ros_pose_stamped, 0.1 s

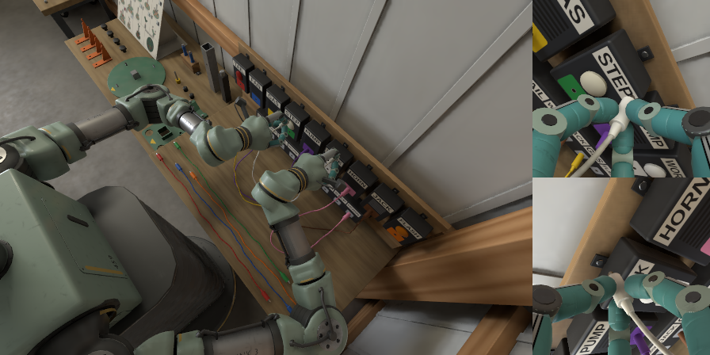R 657 -157 275, 89 -2 -45, -45 1 -89, 9, tips 0 -13 145, 12 5 146, -11 5 145. L 632 17 269, 89 0 -45, 45 0 89, 8, tips 0 13 144, 11 -5 145, -11 -5 144. Base. Camera 298 -285 894, 28 30 -91, 76 -65 2
right_pose: {position: {x: 0.6570, y: -0.1574, z: 0.2749}, orientation: {x: -0.595, y: 0.608, z: -0.376, w: 0.368}}
right_gripper: {position: 0.0093}
right_thumb: {thumb_x: 0.0000, thumb_y: -0.0133, thumb_z: 0.1455}
right_index: {index_x: 0.0117, index_y: 0.0050, index_z: 0.1455}
right_middle: {middle_x: -0.0111, middle_y: 0.0045, middle_z: 0.1451}
left_pose: {position: {x: 0.6323, y: 0.0168, z: 0.2688}, orientation: {x: 0.602, y: 0.601, z: 0.371, w: 0.373}}
left_gripper: {position: 0.0081}
left_thumb: {thumb_x: 0.0000, thumb_y: 0.0128, thumb_z: 0.1444}
left_index: {index_x: 0.0108, index_y: -0.0048, index_z: 0.1446}
left_middle: {middle_x: -0.0105, middle_y: -0.0046, middle_z: 0.1443}
base: {forward: 0.0000, left: 0.0000, turn_left: 0.000}

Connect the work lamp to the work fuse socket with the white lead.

right_pose: {position: {x: 0.6273, y: -0.1551, z: 0.2665}, orientation: {x: -0.594, y: 0.607, z: -0.378, w: 0.369}}
right_gripper: {position: 0.0000}
right_thumb: {thumb_x: 0.0000, thumb_y: 0.0017, thumb_z: 0.1365}
right_index: {index_x: -0.0073, index_y: -0.0059, index_z: 0.1325}
right_middle: {middle_x: 0.0069, middle_y: -0.0065, middle_z: 0.1332}
left_pose: {position: {x: 0.5893, y: 0.0094, z: 0.2255}, orientation: {x: 0.600, y: 0.600, z: 0.373, w: 0.376}}
left_gripper: {position: 0.0250}
left_thumb: {thumb_x: 0.0000, thumb_y: -0.0136, thumb_z: 0.1268}
left_index: {index_x: -0.0214, index_y: 0.0127, index_z: 0.1165}
left_middle: {middle_x: 0.0211, middle_y: 0.0125, middle_z: 0.1174}
base: {forward: 0.0000, left: 0.0001, turn_left: 0.000}
